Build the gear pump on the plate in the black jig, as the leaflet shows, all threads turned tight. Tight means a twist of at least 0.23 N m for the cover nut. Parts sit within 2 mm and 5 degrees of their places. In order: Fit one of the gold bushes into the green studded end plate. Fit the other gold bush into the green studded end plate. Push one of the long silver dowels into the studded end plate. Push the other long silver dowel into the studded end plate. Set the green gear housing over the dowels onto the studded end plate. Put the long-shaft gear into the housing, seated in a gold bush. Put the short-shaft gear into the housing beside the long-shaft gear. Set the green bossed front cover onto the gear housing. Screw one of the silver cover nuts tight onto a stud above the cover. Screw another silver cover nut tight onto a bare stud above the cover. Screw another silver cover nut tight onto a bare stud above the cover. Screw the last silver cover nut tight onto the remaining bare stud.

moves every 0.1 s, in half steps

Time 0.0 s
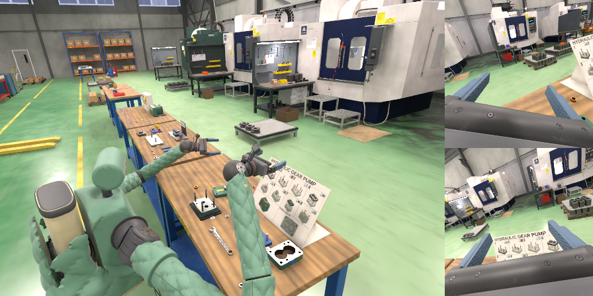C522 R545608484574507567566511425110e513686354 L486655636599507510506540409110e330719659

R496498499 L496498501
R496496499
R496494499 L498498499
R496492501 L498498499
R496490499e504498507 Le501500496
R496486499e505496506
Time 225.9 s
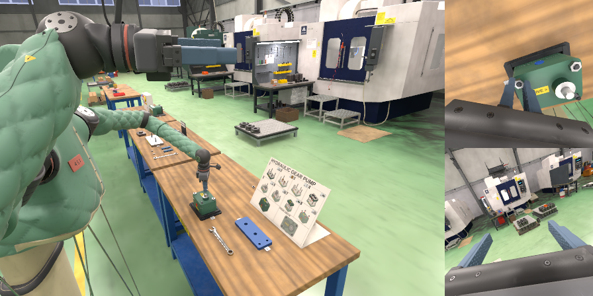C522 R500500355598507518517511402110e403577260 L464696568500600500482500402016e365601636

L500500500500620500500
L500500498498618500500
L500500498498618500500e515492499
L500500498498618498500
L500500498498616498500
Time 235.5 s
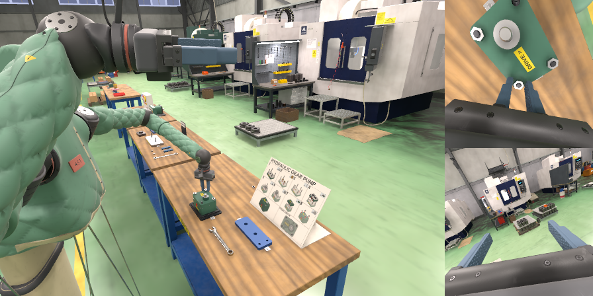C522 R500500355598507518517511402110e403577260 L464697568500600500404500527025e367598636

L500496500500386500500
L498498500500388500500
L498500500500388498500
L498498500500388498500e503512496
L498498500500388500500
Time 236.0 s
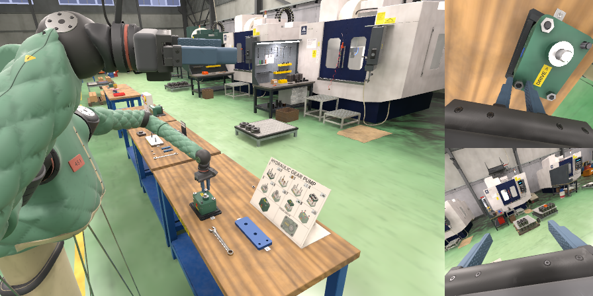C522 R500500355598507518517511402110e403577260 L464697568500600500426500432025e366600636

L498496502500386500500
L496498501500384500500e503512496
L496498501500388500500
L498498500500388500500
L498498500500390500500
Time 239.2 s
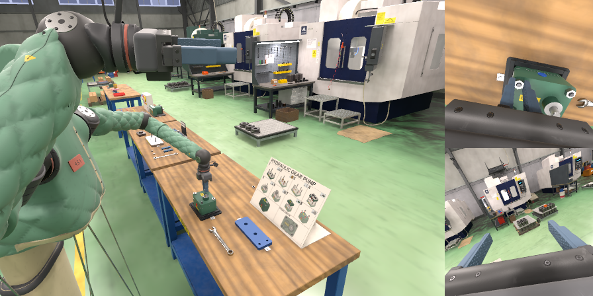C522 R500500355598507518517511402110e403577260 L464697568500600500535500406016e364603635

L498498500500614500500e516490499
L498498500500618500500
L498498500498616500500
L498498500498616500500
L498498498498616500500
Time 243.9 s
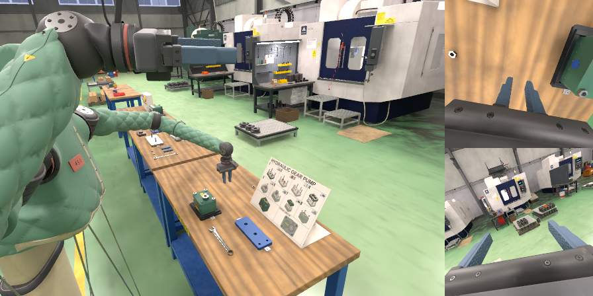C522 R500500355598507518517511402110e402577259 L498693585500600500413500450025e383603630

L566506534500416500500
L567506532500416500500e556522469
L565508532500418500500e558520467
L565508532502418498500
L563512531502418498500
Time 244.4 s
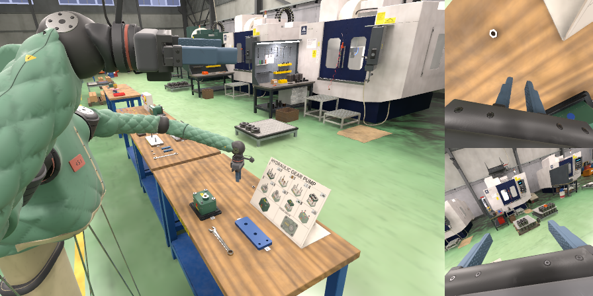C522 R500500355598507518517511402110e402577259 L516696593499600500471499404025e395608624

L565512532502418498500
L565516532500418500500
L563518531500420500500
L561522531500422498500
L556528528502428498500
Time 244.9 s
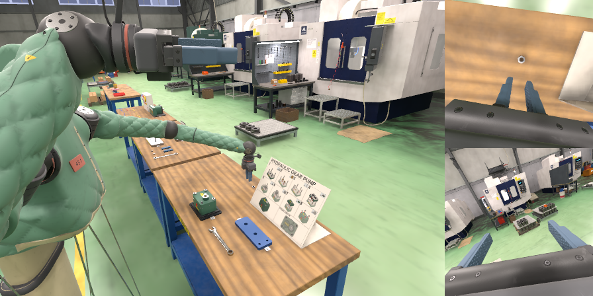C522 R500500355598507518517511402110e402576259 L533702602500600499541499409025e408614614

L545536521502442498500
L530538514502460498500
L512534509500480498500
L501526504500492500500
L498514502
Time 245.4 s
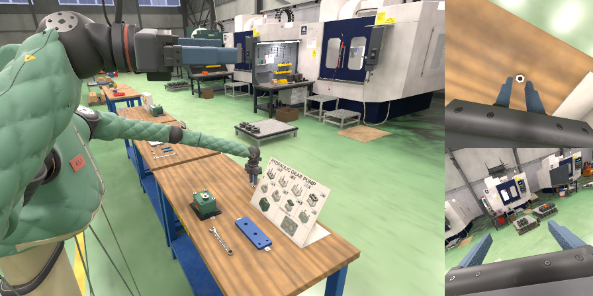C522 R500500355598507518517511402110e402576259 L538711605499600500563500423025e416619606

hold
hold
hold
L498504500500502498505
L498512500
L498518500500502500500
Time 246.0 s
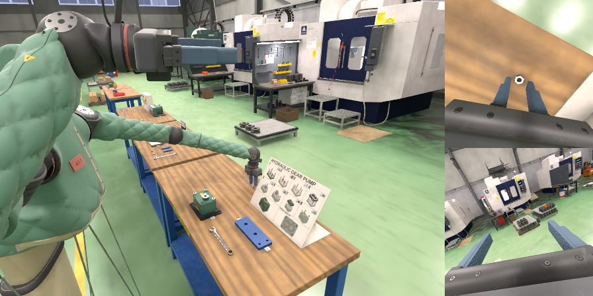C522 R500500355598507518517511402110e402576259 L539713604500600500563500422030e416620606

L500520500500502500500
L498520500
L498516502
L498508502
hold
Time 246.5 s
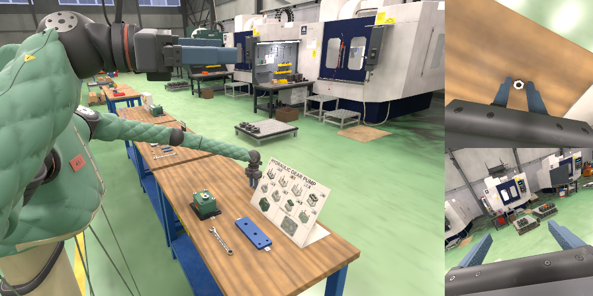C522 R500500355598507518517511402110e402576259 L539717604500600500562500422030e418622603

hold
hold
L496498499500500500470
hold
L498498502
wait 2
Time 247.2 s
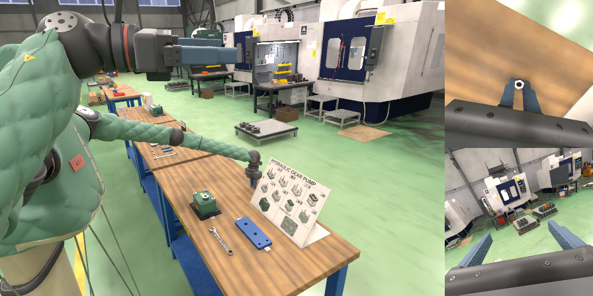C522 R500500355598507518517511402110e402576259 L539717604500600500562500422016e418622603

hold
L498492502
L498482502
L498464502
L498442500
L498422502
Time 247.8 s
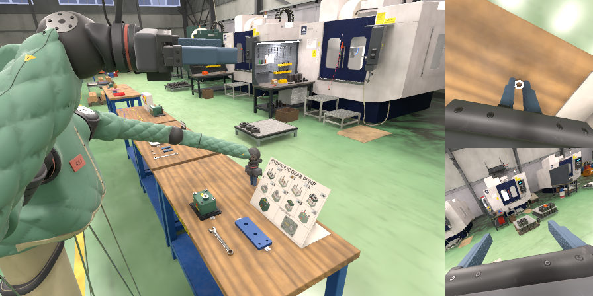C522 R500500355598507518517511402110e402576259 L539711604500600500562500422016e416619606

L498410502
L492418498
L487428493500496500500
L470448477500492500500
L447458458500484500500
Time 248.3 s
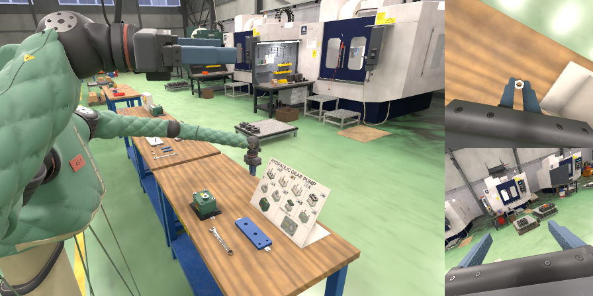C522 R500500355598507518517511402110e402576259 L537693603500600501563500423016e411611613

L424466441498478502500
L410472430498472502500
L403476425498470500500e453494531
L404482423498470500500
L402486421498470502500
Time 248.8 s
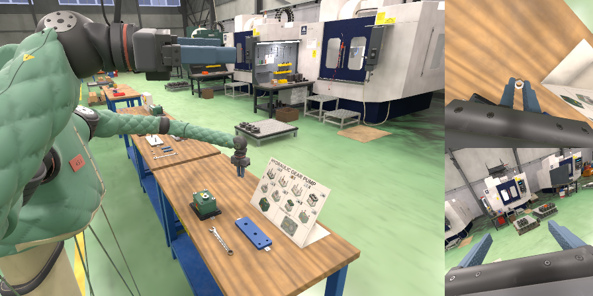C522 R500500355598507518517511402110e402576259 L515685584501600501580499440016e395609623

L404490421498470502500
L406490421500470502500
L404492421500470502500
L404494421498470502500
L400496420498470500500
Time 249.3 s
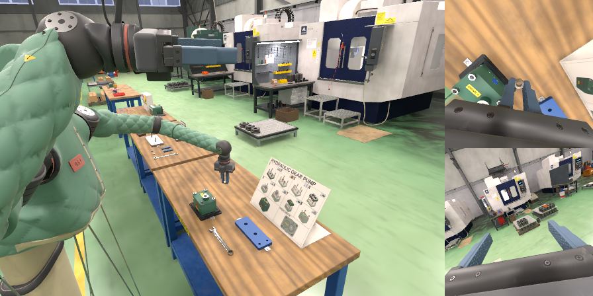C522 R500500355598507518517511402110e402577259 L491683563500600500593500464016e384609628

L402498422500470500500e478508506
L404500423500470502500e487508501
L408504424498472502500
L418506432498476502500
L432510445500480502500
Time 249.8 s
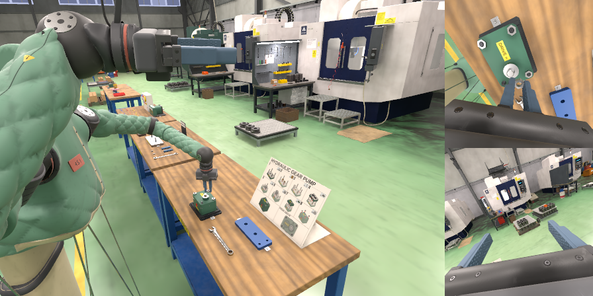C522 R500500355598507518517511402110e403577260 L468684543500600500599500488016e377611629

L447512460500484500500
L466520477500490500500
L484530490
L495534497
L498526502
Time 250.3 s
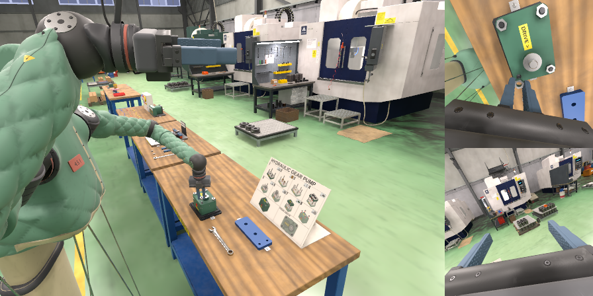C522 R500500355598507518517511402110e403577260 L461690536500600500600500496016e376616628

L498514502
L498504502
hold
hold
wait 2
L500498502
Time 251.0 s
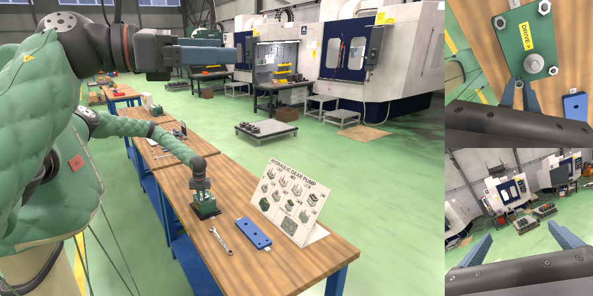C522 R500500355598507518517511402110e403577260 L461692536500600500600500496016e376616628

L499498504
hold
hold
hold
L498500502
L498502502500498500500
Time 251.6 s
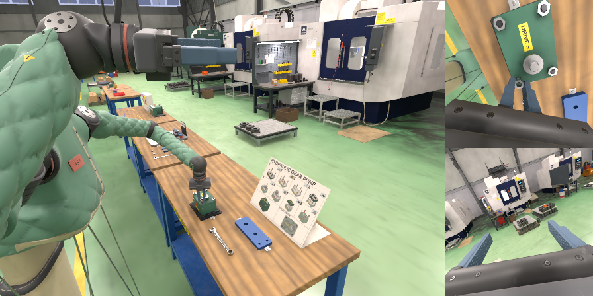C522 R500500355598507518517511402110e403577260 L461693537500600500600500496016e376616628

L496506501
L498508502
L498510502
L498510502
L497508504
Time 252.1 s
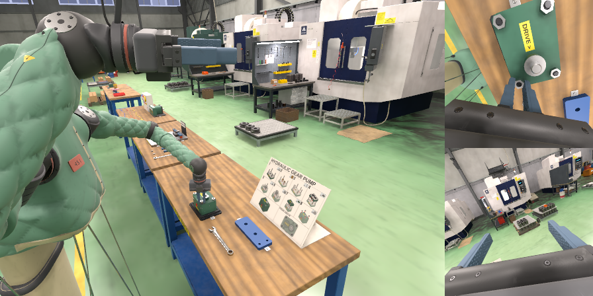C522 R500500355598507518517511402110e403577260 L461695536500600500600500497016e376618627

hold
hold
L498500502500532500500e512492500
L498500502500566500500
L498500502500592500500
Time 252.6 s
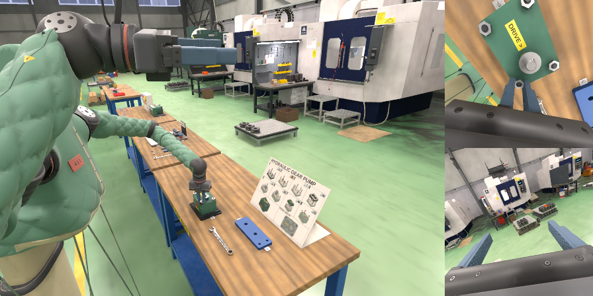C522 R500500355598507518517511402110e403577260 L460695536500600500595500467016e377616628

L498500502500606500500
L499500504500616500500e516482501
L499500504500616500500
L500500502500616500500
L500500502500616500500e518480502
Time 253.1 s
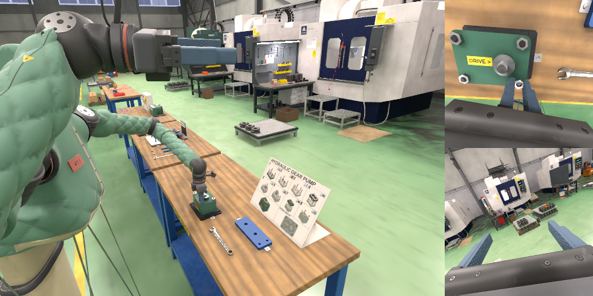C522 R500500355598507518517511402110e403577260 L460695537500600500521500402016e379611629

L500500502500618500500
L500500502500618500500
L502500502500616500500
L502500502500616500500e521480498
L502500500500616500500
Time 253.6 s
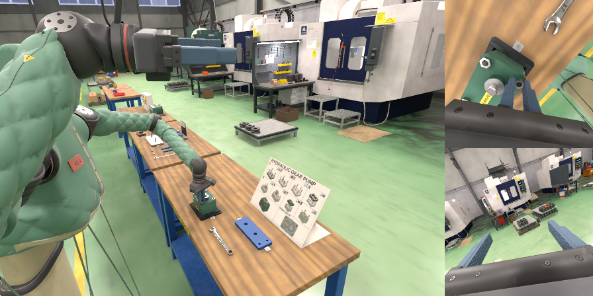C522 R500500355598507518517511402110e403577260 L460695537500600500426500433016e382606630

L502500500500616500500
L500500500498616500500
L500500500498618500500e519482498
L500500500500618498500
L500500498500616498500
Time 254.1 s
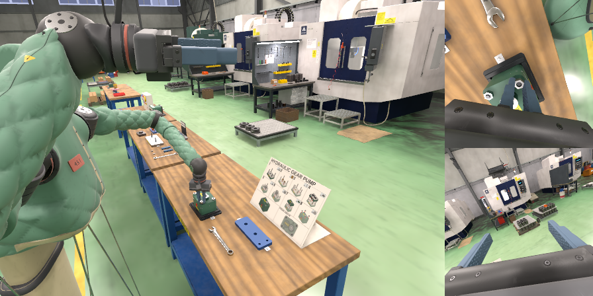C522 R500500355598507518517511402110e403577260 L461696537500600500405500531016e385601630

L500500498500618500500
L500500498498616500500e521480496
L498500498498618500500
L498500500500616500500
L498500500500618500500
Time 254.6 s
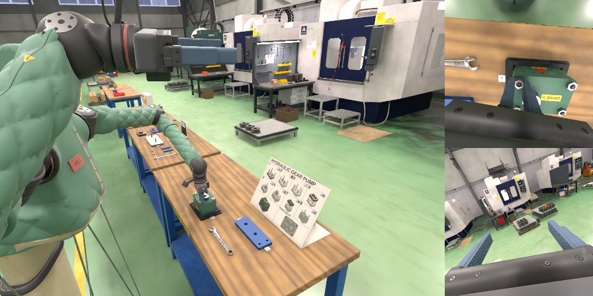C522 R500500355598507518517511402110e403577260 L461696537500600500478500598016e388596630

L498500500500618500500e521480496
L498500500500618500500
L498500500500608500500
L498498500500570500500
hold
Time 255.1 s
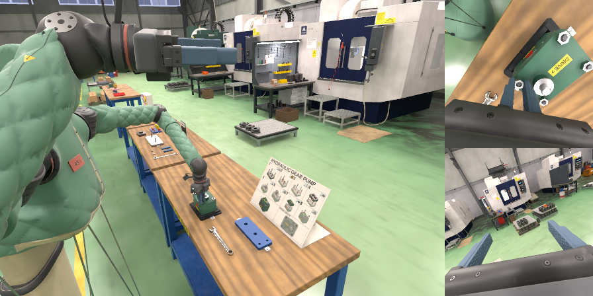C522 R500500355598507518517511402110e403577260 L461696537500600500558500581016e391592630

hold
L498498502500500500500
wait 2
L498498502500496500510
L498498502500488500509
L496498501500460500500
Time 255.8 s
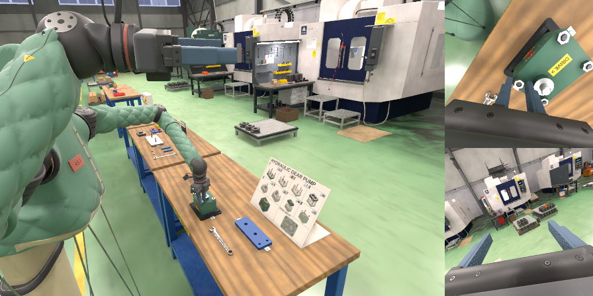C522 R500500355598507518517511402110e403577259 L461696537500600500556500583025e391592630

L496498501500432500500
L498498502498404500500e498514498
L498498502498390500500
L498498502500384500500
L498500502500382500500
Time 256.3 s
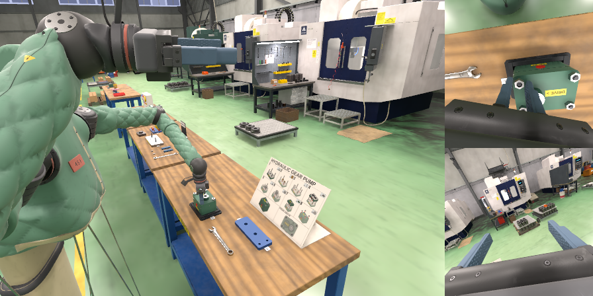C522 R500500355598507518517511402110e403577260 L461696537500600500477500597025e388596630

L500498502500380500500e497522495
L498498502500382500500
L498498502500384500500
L498500502500380498500e496518497
L498498502500382498500
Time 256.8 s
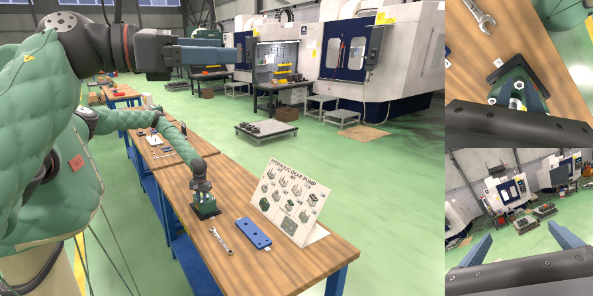C522 R500500355598507518517511402110e403577259 L461696537500600500404500527025e385600630

L498498502500380500500
L498498502500380500500
L498498500500384500500
L498498500500382500500e497520495
L498498502500382500500
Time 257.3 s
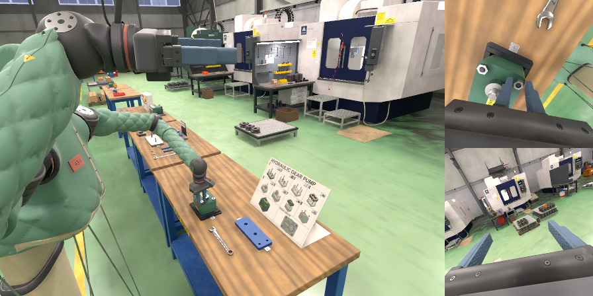C522 R500500355598507518517511402110e403577259 L461696536500600500430500429025e383606629

L498498502500382498500
L498500502500382498500e495522495
L498498502500380500500
L498498502500384500500
L498498502500380500500
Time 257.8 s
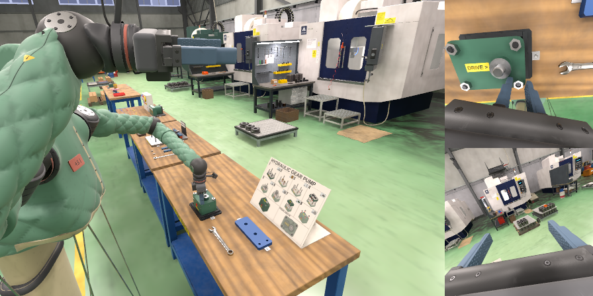C522 R500500355598507518517511402110e402576259 L461696537500600500529500404025e380611629

L498498502500384500500e495522495
L498498502500384500500
L498498502500380498500
L498498502500384498500e495522493
L498498502500424500500
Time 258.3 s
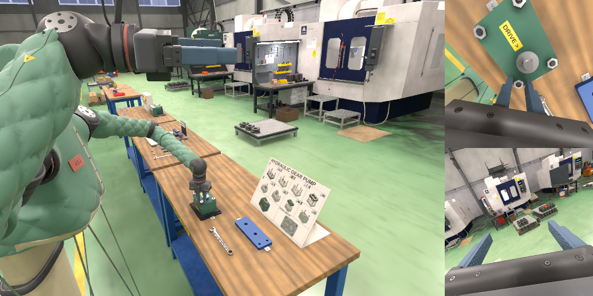C522 R500500355598507518517511402110e403577260 L461696537500600500597500476025e376616628

L498498502500468500500
hold
hold
L498498502500500500488
hold
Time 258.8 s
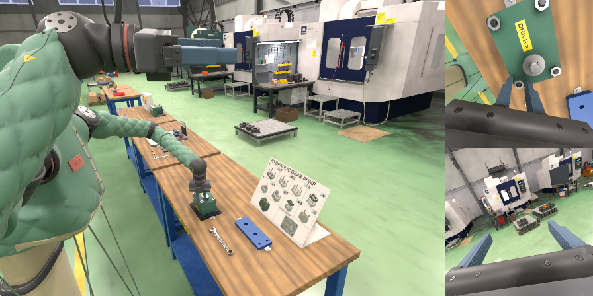C522 R500500355598507518517511402110e403577260 L461696536500600500600500490017e376617628

hold
hold
L500498502500504500500
L500498502500528500500
L500498502500560500500
L500498502500588500500
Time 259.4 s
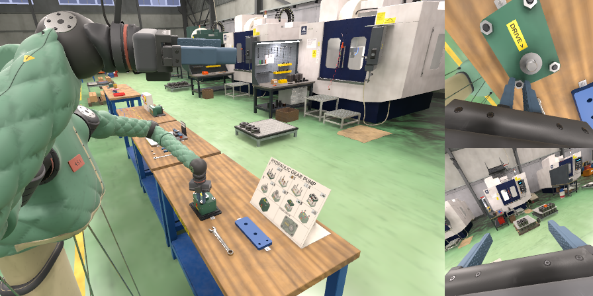C522 R500500355598507518517511402110e403577260 L461696536500600500596500471016e377616628

L500498502498608500500e516480501
L500498502498618500500
L500498502500618498500
L500498502500618498500e518482500
L500498502500618498500
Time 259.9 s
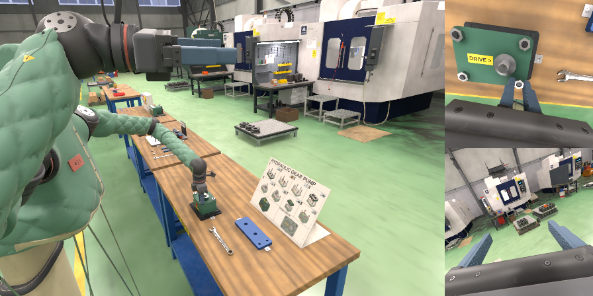C522 R500500355598507518517511402110e403577260 L460696537500600500527500404017e380611629

L500498500500618500500
L500498500500618500500e520482500
L500498500498616500500
L500498500498620498500
L500498500498618498500e516480499
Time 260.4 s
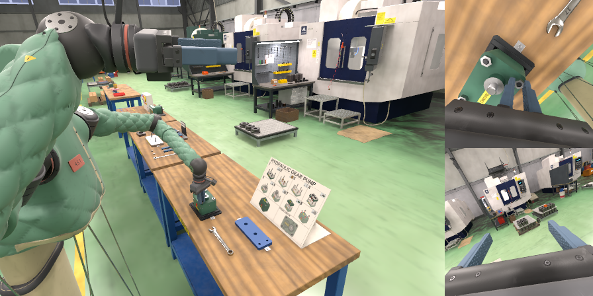C522 R500500355598507518517511402110e403577260 L460696537500600500430500429017e382606630

L500498500500618500500
L500498500500618500500
L500498498498618500500
L498498498498620500500e519482498
L498498500498618500500
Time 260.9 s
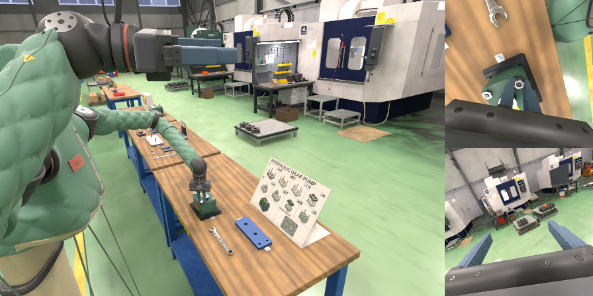C522 R500500355598507518517511402110e403577260 L461696537500600500401500515017e385601630

L498498500500616500500
L498498500500620500500e519484496
L498498500500616500500
L498498500500616500500
L498498500498616500500e519478498
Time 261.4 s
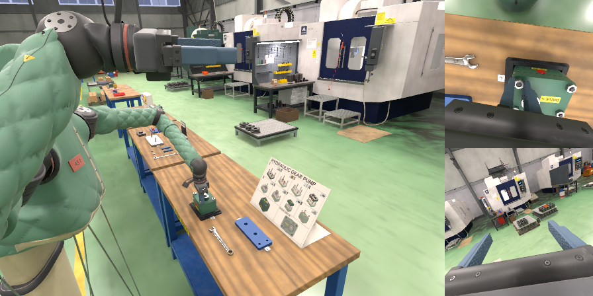C522 R500500355598507518517511402110e403577259 L461696537500600500474500597016e388596630

L498498500498616500500
L498498500500618500500
L498498502500614500500
L498498502500576500500
hold
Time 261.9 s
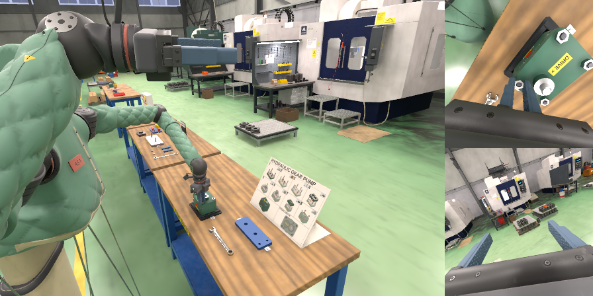C522 R500500355598507518517511402110e403577260 L461696537500600500562500578017e391592630

L498498502
hold
L498498502500500500510
L498498502500496500508
L498498502500490500500
L498498502500464500500e504502499
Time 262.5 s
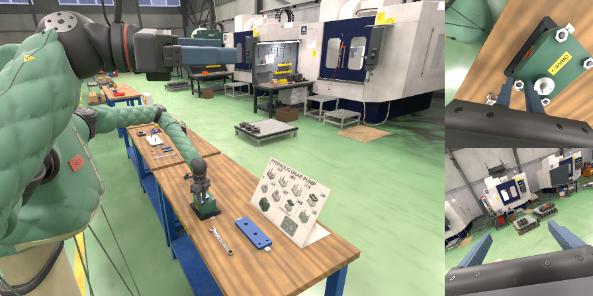C522 R500500355598507518517511402110e403577259 L461696537500600500560500580024e391592630

L498498502500436500500
L498498502500408498500
L496498501500392498500
L496498501500382500500e496520497
L498498502498380500500
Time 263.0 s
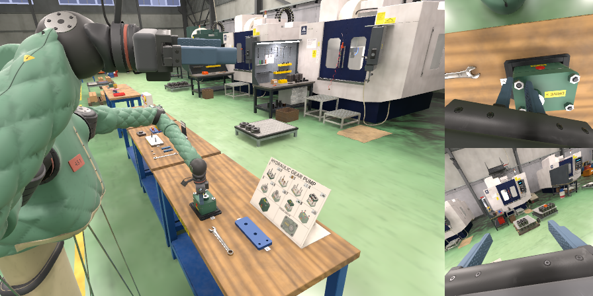C522 R500500355598507518517511402110e402577259 L461696537500600500475500597024e389595630

L500498500498380500500
L498500502500382500500
L498498502500382500500e499518496
L498498502500380500500
L498498502500382500500
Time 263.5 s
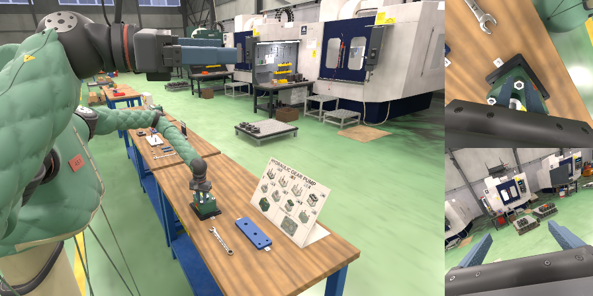C522 R500500355598507518517511402110e403577259 L461696537500600500403500525024e386600630

L498498502500382500500
L498498502500382498500e497520495
L498498502500380498500
L498498502500382500500
L498498502500382500500
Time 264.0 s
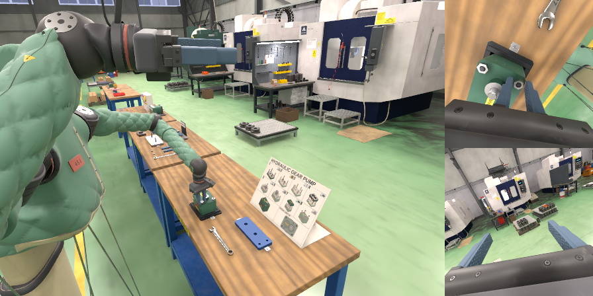C522 R500500355598507518517511402110e403577260 L461696537500600500430500428024e383605630

L498498502500382500500e497520495
L498500502500380498500
L498498502500382498500
L498498502500380500500e495522493
L498498502498384500500
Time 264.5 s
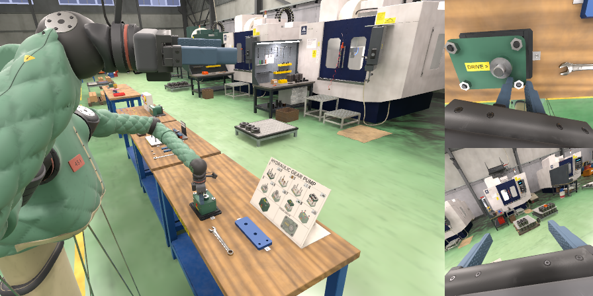C522 R500500355598507518517511402110e403577259 L461696537500600500530500404024e380610629

L498498500500384500500
L498500502500382500500e498526491
L500498502500380500500
L500498502500386500500
L496500501500420500500
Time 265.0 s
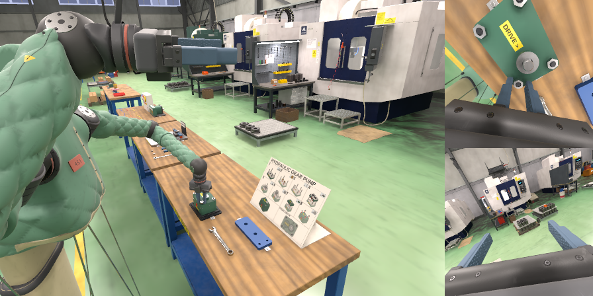C522 R500500355598507518517511402110e403577260 L461696536500600500597500476024e377616628

L496498501500464500500
hold
L498498502
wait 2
L498498502500500500488
hold
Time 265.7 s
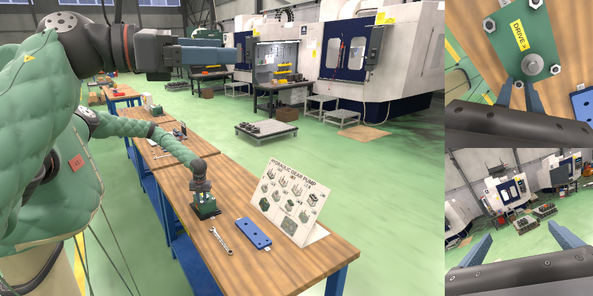C522 R500500355598507518517511402110e403577260 L461696537500600500599500483024e376617628

hold
hold
L498498502500512498500
L500498502500544498500e515490499
L500498502500574500500
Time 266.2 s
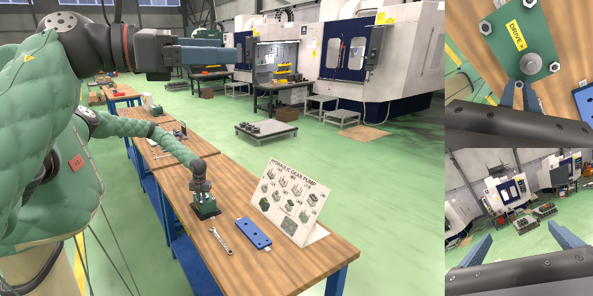C522 R500500355598507518517511402110e403577260 L461696537500600500596500470016e377616628

L500498502500598500500
L500498502500610500500
L500498502500618500500e520480500
L500498502500620500500
L500498502500618498500
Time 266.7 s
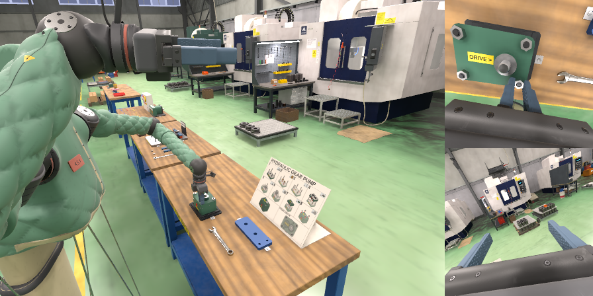C522 R500500355598507518517511402110e403577260 L460696537500600500530500405016e380611629

L500498500500618498500e518480500
L500498500500618500500
L500498500500618500500
L500498500498620500500
L500498500498618500500e516484499
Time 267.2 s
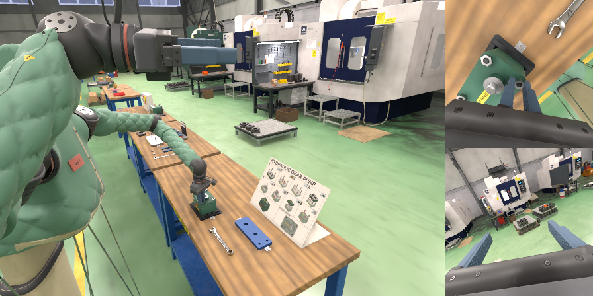C522 R500500355598507518517511402110e403576259 L460696537500600500432500427016e382606630

L500498500500618500500
L500498500500618500500e521480498
L500498500498616500500
L498498498498616500500
L498498500500618500500e519484498
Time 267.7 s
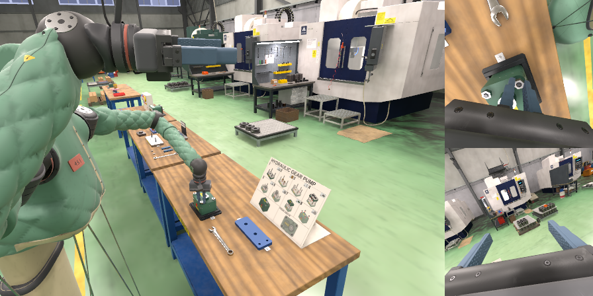C522 R500500355598507518517511402110e402576259 L461696537500600500403500523016e385601630

L498498500500618500500
L498498500500618500500
L498498500500618500500e521480496
L498498500498616500500
L498498500500618500500
